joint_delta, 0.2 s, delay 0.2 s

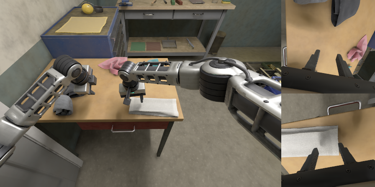R joints 75 -3 -104 55 76 -72 60, 507 28 849, 12 -8 -99, -6 99 -9, 56. L joints 33 33 -33 101 30 -88 -56, 529 226 923, 45 1 -89, 89 1 45, 46. Torso joints 478. Base. Head 0 49. Camera 118 0 1348, 66 0 -75, 0 -100 0

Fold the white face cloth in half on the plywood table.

R489470507457495499552500 L496514510501506513492500 B500500500 E499501
